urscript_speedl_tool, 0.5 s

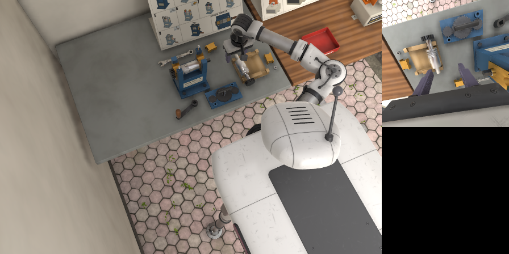R 174 1432 824, -1 100 -1, -92 -1 -39, 61. Base. Camera 1587, -1 94 34, 100 1 0

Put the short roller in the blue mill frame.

speedl(in_tool([0.012, -0.072, 0.162, 0.00, 0.00, 0.00]), a=5)
rq_move(114)
set_base([0.000, 0.000, 0.000])
